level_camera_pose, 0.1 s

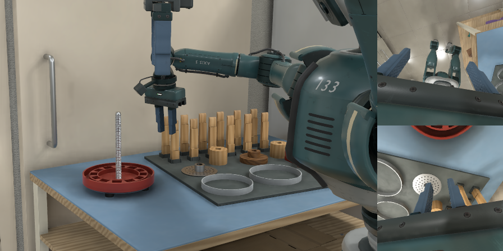R -55 366 1581, 5 99 9, -81 -1 58, 29. L -39 93 838, 0 100 0, -10 0 100, 110. Base. Camera 508, 0 22 98, 100 -2 0
R486591645505599509419499558029 L490523459500600500490500600110 B500500500

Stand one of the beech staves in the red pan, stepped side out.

R489586659504600506432498573029
